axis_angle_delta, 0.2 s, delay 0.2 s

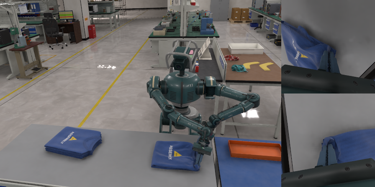R 579 101 839, 44 -26 -86, -4 -96 27, 3. L 371 117 841, 15 -50 -85, 4 87 -50, 4. Base. Camera 1809 -41 1875, -90 -15 -41, -14 99 -4

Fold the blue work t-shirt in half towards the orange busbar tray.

right position: 0.0 0.0 0.0; rotation: -0.12 -0.98 0.13 0.1; gripper: 2.5
left position: 0.0 0.0 0.0; gripper: 2.5
